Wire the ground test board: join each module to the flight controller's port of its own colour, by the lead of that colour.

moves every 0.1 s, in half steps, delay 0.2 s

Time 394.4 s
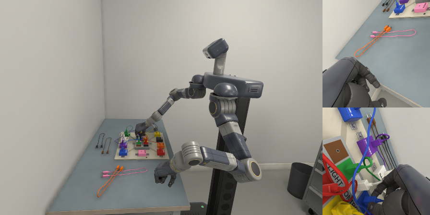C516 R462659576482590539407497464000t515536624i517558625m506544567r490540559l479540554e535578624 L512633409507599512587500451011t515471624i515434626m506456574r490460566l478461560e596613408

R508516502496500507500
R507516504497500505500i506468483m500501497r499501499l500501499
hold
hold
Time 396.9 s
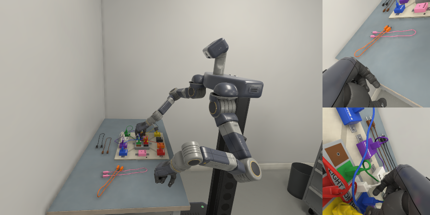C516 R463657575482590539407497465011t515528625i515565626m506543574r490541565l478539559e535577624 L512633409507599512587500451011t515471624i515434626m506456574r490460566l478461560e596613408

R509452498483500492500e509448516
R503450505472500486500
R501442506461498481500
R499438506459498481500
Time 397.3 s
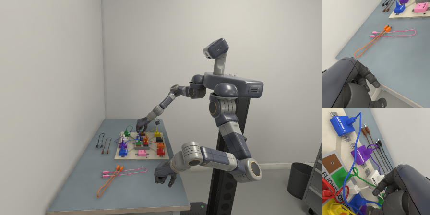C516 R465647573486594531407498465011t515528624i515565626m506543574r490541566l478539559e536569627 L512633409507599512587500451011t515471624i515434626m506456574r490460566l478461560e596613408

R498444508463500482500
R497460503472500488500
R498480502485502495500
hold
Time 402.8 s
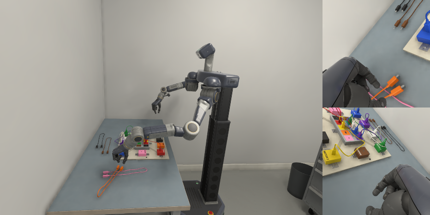C516 R496633665509599489425500434011t515528624i515565626m506544574r490541566l478539559e580559708 L447655478501600503596500471010t515470624i516435626m506456574r490460566l478461560e547600478

hold
hold
L501512506
L502526511
L501538513500498500500
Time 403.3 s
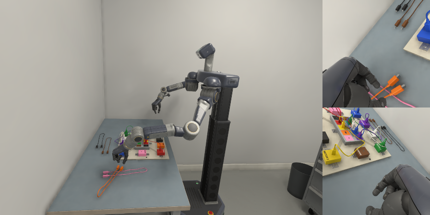C516 R496633665509599489425500434011t515528624i515565626m506544574r490541566l478539559e580559708 L447655478501600503596500471010t515470624i516435626m506456574r490460566l478461560e547600478

L501542513
L502544511
L503540507500498502500
L503532505
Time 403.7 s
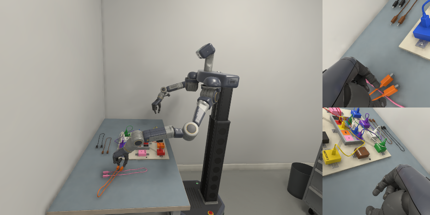C516 R496633665509599489425500434011t515528624i515565626m506544574r490541566l478539559e580559708 L447662480501600503596499472010t515470624i516435626m506456574r490460566l478461560e546602481

L502522500
L502510500
hold
hold
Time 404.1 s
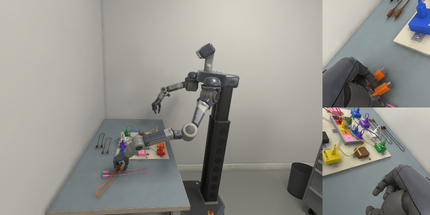C516 R496633665509599489425500434011t515528624i515565626m506544574r490541566l478539559e580559708 L447670481501600503596500473010t515470624i516435626m506456574r490460566l478461560e546604484

hold
Lt500496500i500506500
hold
Li501506500
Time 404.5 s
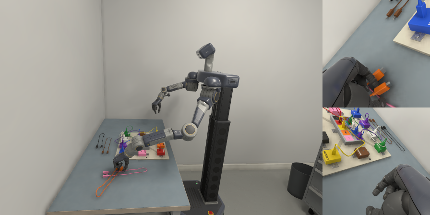C516 R496633665509599489425499434011t515528624i515565626m506544574r490541566l478539559e580559708 L447670481501600503596500473010t515470624i516435626m506456574r490460566l478461560e546604484

Lt500495500i500502500
Lt500494500
Lt500497499i500504499
Lt500492497i501509497m500500499r500500499l501500499
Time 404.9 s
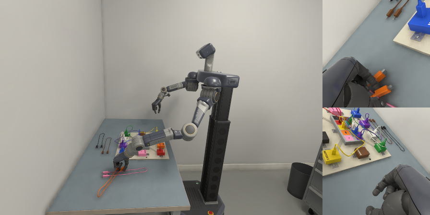C516 R496633665509599489425499434011t515528624i515565626m506544574r490541566l478539559e580559708 L447670481501600503596500473006t515469625i516441626m506456574r490460566l478461560e546604484

Lt501486496i503514496m500500497r500500497l501500497
Lt501483495i503515495
Lm500500497r500500497l501500497
L502492502498498502500m500500497r500500497l501499497e504496491
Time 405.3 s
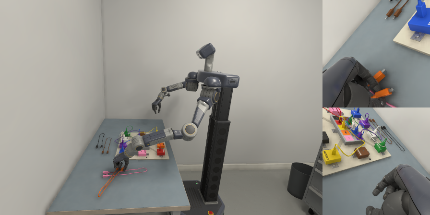C516 R496633665509599489425499434011t515528624i515565626m506544574r490541566l478539559e580560708 L447670481501600503596500473003t515469625i517446625m506456573r490460565l479461559e546604484

L503474507496496501500m500500497e516496483
L508458518485492503500m500500497r500500497l500500498
L514454538468484505500t501487496i500511496m500500497r500500497l500500498
L518460555457480509500t502485495i501513494m500500497l500500498
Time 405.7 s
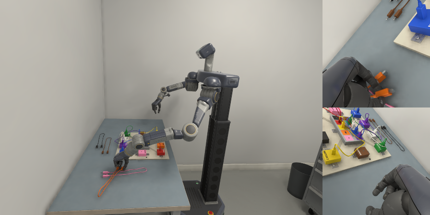C516 R495633665509599489425500434011t515528624i515565626m506544574r490541566l478539559e580560708 L447668482501600501597500474001t515467624i518446625m506456569r490460561l479460555e547604482

L517474561453478508500m500500497r500499497l500499498
L515486563452474506500m500500497e479516530
L513496562450472503500l500499499e457510544
L512504558451474501500e443506555
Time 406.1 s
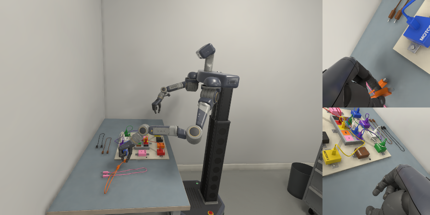C516 R496633665509599489425499434011t515528624i515565626m506544574r490541566l478539559e580560708 L450660490498597476599499486001t515466624i516446625m506456566r490460558l479460553e553607482

L510510547457480499500t501486496m500499499r499499499l500499499
L509512533469484499500
L505506513484492500500
L503502503t501490497i502510496r500498499
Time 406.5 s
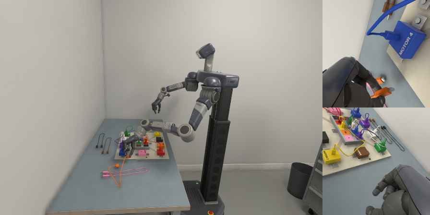C516 R495633665509599489425500434011t515528624i515565626m506544574r490541566l478539559e580560708 L453660503504580440600499507000t515466624i516445625m506456563r490459557l478459551e543609492

Lt500494498i501506498r500499500
Lm500500501r500500501l500500501
hold
L500502498i501507498m500501502r500500501
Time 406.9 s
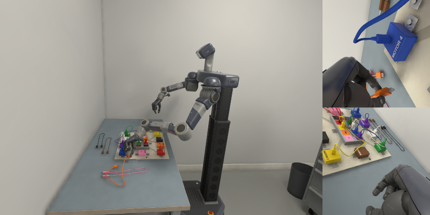C516 R496633665509599489425500434011t515528624i515565626m506544574r490541566l478539559e580560708 L454661505507576435599500510002t514466624i517445625m506455563r490457556l478459551e540609495

L496512499
L494522499
L494526499498500500500
L494522501500500500500
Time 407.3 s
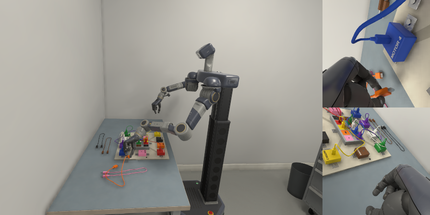C516 R496633665509599489425500434011t515528624i515565626m506544574r490541566l478539559e580560708 L453662505507576435599500510001t514466624i516444626m506456565r490458557l478459552e540609496

L497510505508500502500
L500496508516500502500
L502488511526500504500
L501486513534500503500
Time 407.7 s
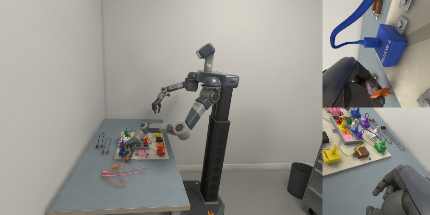C516 R495633665509599489425500434011t515528624i515565626m506544574r490541566l478539559e580560708 L451667506507577436599500510001t514466624i516444626m506456565r490458557l478459552e539610498

L502490511534500503500
L500494510528500504500
L501496506
L502498500504500501500
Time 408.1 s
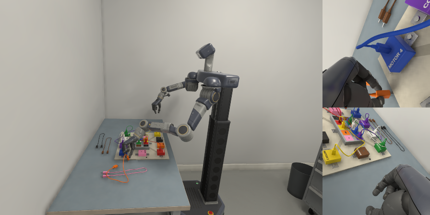C516 R496633665509599489425499434011t515528624i515565626m506544574r490541566l478539559e580560708 L451665508505588452599500511001t513466624i516445626m506456565r490458557l478459552e543611495

hold
hold
hold
hold
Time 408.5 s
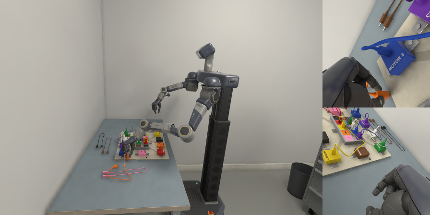C516 R496633665509599489425500434011t515528624i515565626m506544574r490541566l478539559e580560708 L451665510504592461599500511001t513466624i516445626m506456565r490458557l478459552e544612494

L503476497t502493499i501509497r500500501l501500501e494488490
L503452497t503491498i502510496m500499499r500500499l501500500
L504426501
L506404511t502490497m500499498l500500499
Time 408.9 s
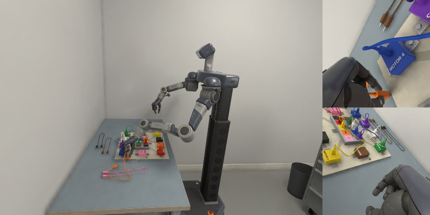C516 R496633665509599489425500434011t515528624i515565626m506544574r490541566l478539559e580559708 L451665510504592461599500511001t513466624i516445626m506456565r490458557l478459552e544611493

L509390523498498502500t501489496i501510496r500499499e472472490
L515388536497498503500t502487496i501512495e464466494
L519394551495498503500t502485495i502515494e460468505
L525402565495498503500t503483494i503517493e452468520
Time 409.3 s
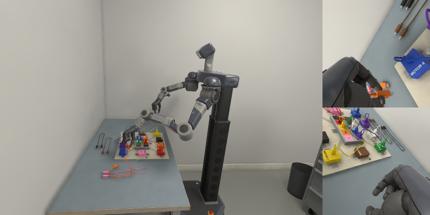C516 R496633665509599489425500434011t515528624i515565626m506544574r490541566l478539559e580560708 L452643512503592460599501511002t514466624i517446625m506455563r490457556l478459551e541606490

L529416580495498505500t503481493i503518492e450470532
L533430591492498507500t503479493i502520491
L537450600492498507500
L540468607492498507500t505480493
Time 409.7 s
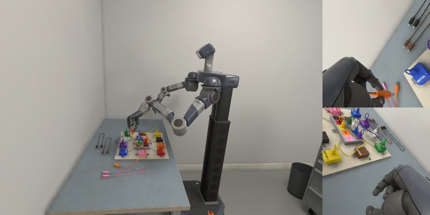C516 R496633665509599489425500434011t515528624i515565626m506544574r490541566l478539559e580560708 L457622527500590457599505512000t513466624i520446625m506455563r490457556l478459551e531600494

L541490611492496508500t506480493e459488581
L541514611492496508500e471494586
L538538605492498507500e485506587
L536558596492500507500e498516584
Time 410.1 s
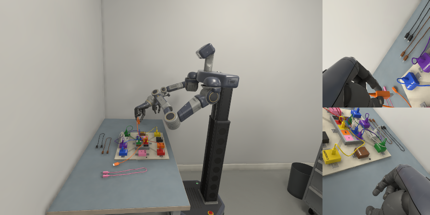C516 R496633665509599489425500434011t515528624i515565626m506544574r490541566l478539559e580560708 L464614547496588453599511513000t512466624i516446625m506455563r490457556l478459551e521596509

L531578581494500507500e508524574
L526592565495498505500
L518602547
L513602532500500502500
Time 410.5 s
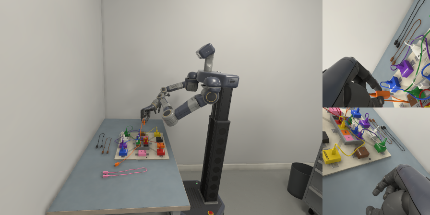C516 R496633665509599489425500434011t515528624i515565626m506544574r490541566l478539559e580559708 L472626572492584447597518514000t513466624i516446625m506455563r490457556l478459551e520599527

L509584514500502502500
L505558505
L502530500
Lt506485495i503514494l500500499
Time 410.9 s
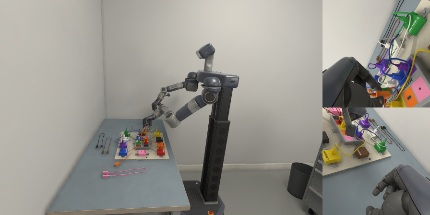C516 R496633665509599489425500434011t515528624i515565626m506544574r490541566l478539559e580559708 L475646580491583445597520514000t513466624i516446625m506455563r490457556l478459551e526606536

Lt505491498i501509497
Li501509497
hold
Lt502490497
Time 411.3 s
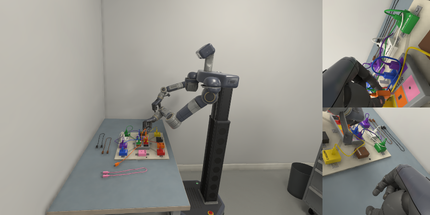C516 R496633665509599489425500434011t515528624i515565626m506544574r490541566l478539559e580559708 L475652580490583445597520513001t514466624i517446625m506455563r490457556l478459551e527607536

hold
hold
hold
Lt500490497
